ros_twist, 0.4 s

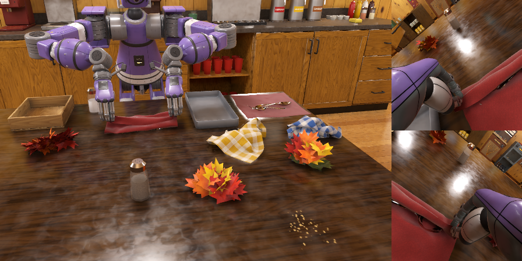R 584 -114 803, 0 0 -100, 100 6 0, 0, tips 16 46 121, 21 58 125, 5 56 124, -12 54 121. L 582 116 804, 1 0 -100, -100 4 -1, 0, tips 15 -47 121, 21 -55 124, 4 -55 124, -13 -52 122. Base. Camera 1669 21 1258, -89 15 -44, 17 99 0

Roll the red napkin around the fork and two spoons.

right_twist: {linear: {x: -0.017, y: -0.002, z: -0.036}, angular: {x: 0.02, y: 0.00, z: 0.00}}
right_gripper: {position: 0.000}
right_thumb: {thumb_x: 0.000, thumb_y: 0.000, thumb_z: 0.000}
right_index: {index_x: 0.000, index_y: 0.000, index_z: 0.000}
right_middle: {middle_x: 0.000, middle_y: 0.000, middle_z: 0.000}
right_ring: {ring_x: 0.000, ring_y: 0.000, ring_z: 0.000}
left_twist: {linear: {x: -0.016, y: 0.000, z: -0.035}, angular: {x: 0.00, y: 0.00, z: 0.00}}
left_gripper: {position: 0.000}
left_thumb: {thumb_x: 0.000, thumb_y: 0.000, thumb_z: 0.000}
left_index: {index_x: 0.000, index_y: 0.000, index_z: 0.000}
left_middle: {middle_x: 0.000, middle_y: 0.000, middle_z: 0.000}
left_ring: {ring_x: 0.000, ring_y: 0.000, ring_z: 0.000}
cmd_vel: {linear: {x: 0.000, y: 0.000}, angular: {z: 0.000}}
